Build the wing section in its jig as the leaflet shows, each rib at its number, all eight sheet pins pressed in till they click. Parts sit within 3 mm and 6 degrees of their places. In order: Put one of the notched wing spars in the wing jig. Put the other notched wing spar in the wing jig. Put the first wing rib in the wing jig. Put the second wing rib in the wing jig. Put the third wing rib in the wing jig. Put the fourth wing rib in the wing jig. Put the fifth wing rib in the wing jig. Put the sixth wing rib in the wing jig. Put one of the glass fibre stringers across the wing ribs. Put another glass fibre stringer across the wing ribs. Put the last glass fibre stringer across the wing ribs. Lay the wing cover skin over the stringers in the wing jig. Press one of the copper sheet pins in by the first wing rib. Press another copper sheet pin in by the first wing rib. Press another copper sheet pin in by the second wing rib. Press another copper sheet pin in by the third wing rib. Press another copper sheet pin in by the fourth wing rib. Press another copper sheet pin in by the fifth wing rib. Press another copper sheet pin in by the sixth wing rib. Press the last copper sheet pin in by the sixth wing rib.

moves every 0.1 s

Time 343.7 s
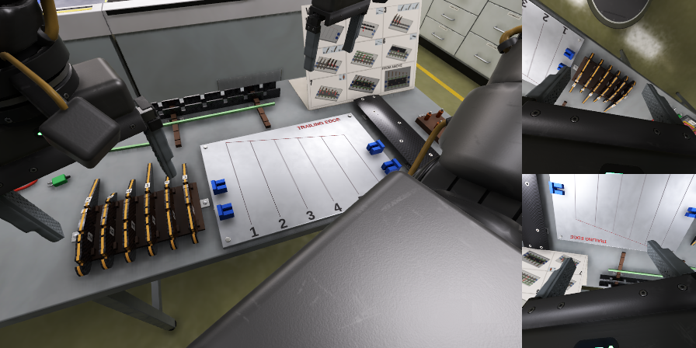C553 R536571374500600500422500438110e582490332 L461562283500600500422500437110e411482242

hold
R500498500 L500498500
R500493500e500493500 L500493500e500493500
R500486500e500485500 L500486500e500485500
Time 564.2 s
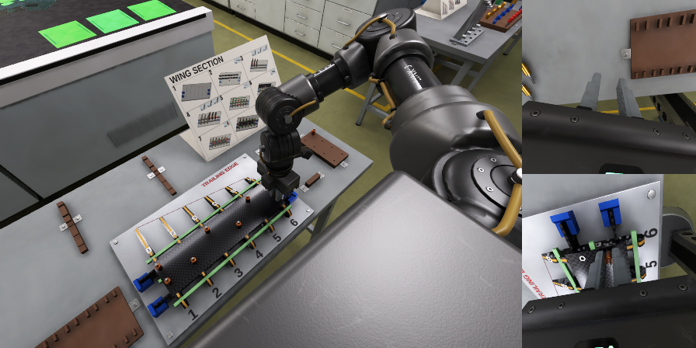C553 R511658345500600501567501426011e560561366 L361644221500600500593500537026e354554165

R500500500
hold
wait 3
R500500500499500500517
hold
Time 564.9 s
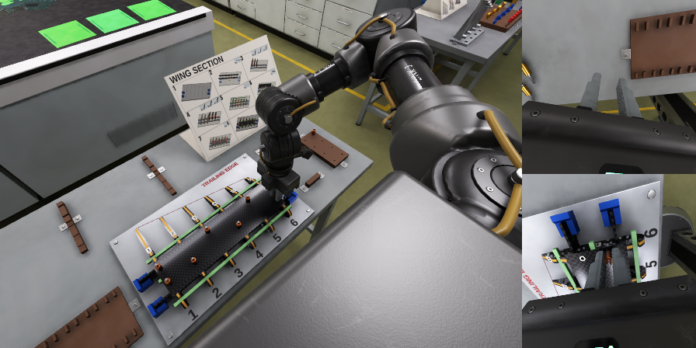C553 R511658345500600501567500426011e560561366 L361644221500600500593500537026e354554165

hold
hold
R501500499
hold
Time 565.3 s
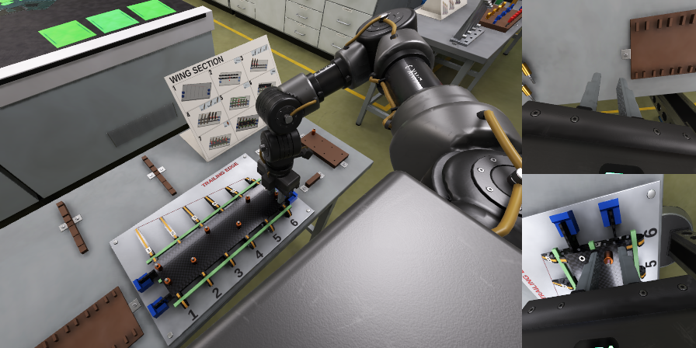C553 R511658345500600500567500426028e560561366 L361644221500600500593500537026e354554165

R501497501
R503485506
R507475514
R515482530
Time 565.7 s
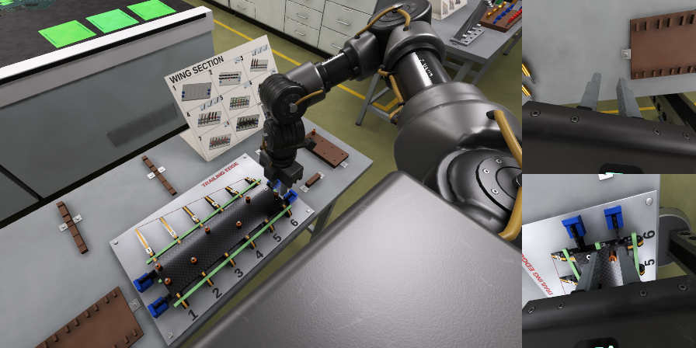C553 R513651349500600500567500426028e564557366 L361644221500600500593500537026e354554165

R522496544
R526503551
R526504553e525497492
R526504552e518498495
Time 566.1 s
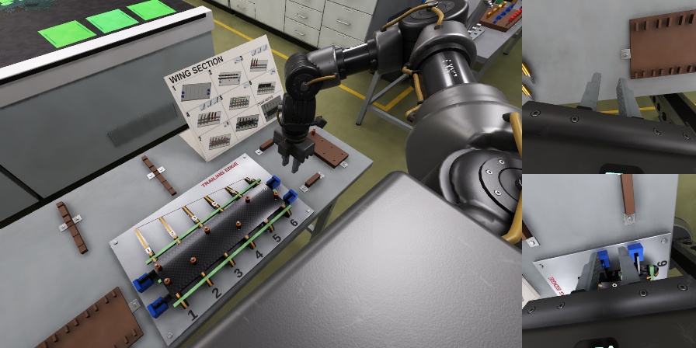C553 R524652370500600500567500426028e576556363 L361643221500600500593500537026e354554165

R525504551e512499497
R525503550e507500497
R526503552e502501499
R526504552e496501502
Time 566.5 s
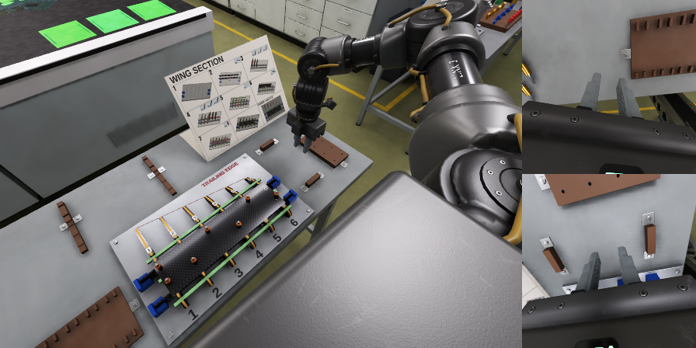C553 R535654392500600500567500426028e579555362 L361644221500600500593500537026e354554165

R526504552
R525504552
R524503550
R522503546
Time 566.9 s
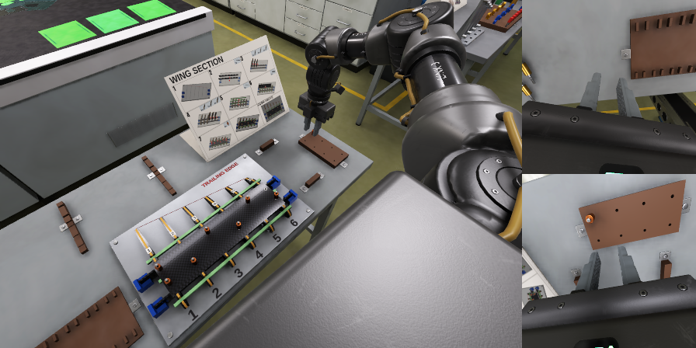C553 R546655413500600500567500426028e573558364 L361644221500600500593500537026e354554165

R519503538
R512502525
R505501514
hold
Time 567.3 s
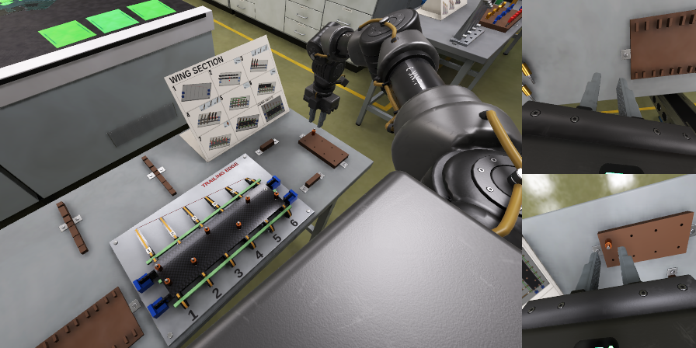C553 R550656422500600500567500426028e562561366 L361644221500600500593500537026e354554165

R500500501
hold
hold
R500512500
R500522500
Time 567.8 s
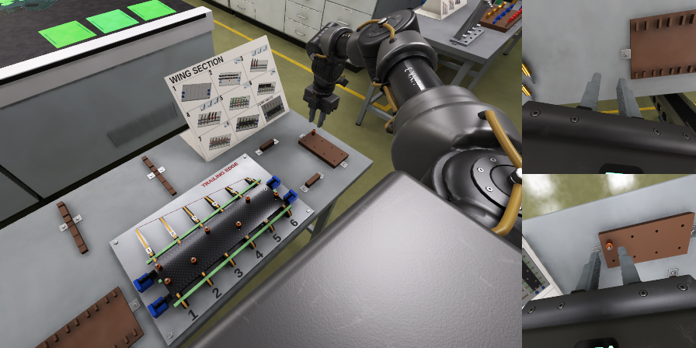C553 R550657422500600500567500426028e561563366 L361644221500600500593500537026e354554165

R500524500
R499519501
R500517500
R501514499
